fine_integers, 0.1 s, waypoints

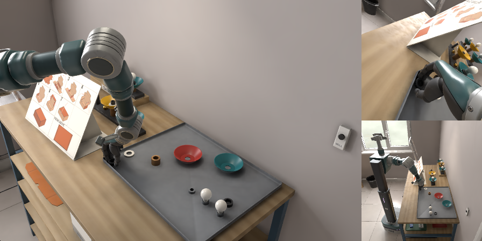R 62 -472 21, 1 1 -100, 97 26 1, 32, tips 15 24 124, 24 70 126, 6 70 125, -10 40 66, -21 39 60. Base. Camera -910 -245 787, 76 -40 -52, -44 -90 3
6195,-47235,2112,-19113,-24907,-183,3164,1486,2357,12410,2350,6994,12563,594,7047,12502,-973,4021,6600,-2127,3885,5966,0,0,0

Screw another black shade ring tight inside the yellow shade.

6128,-47188,2051,-19081,-24909,-128,855,1677,4960,11624,2261,5519,12177,592,5724,12117,-973,4021,6300,-2127,3885,5766,-6,-6,4
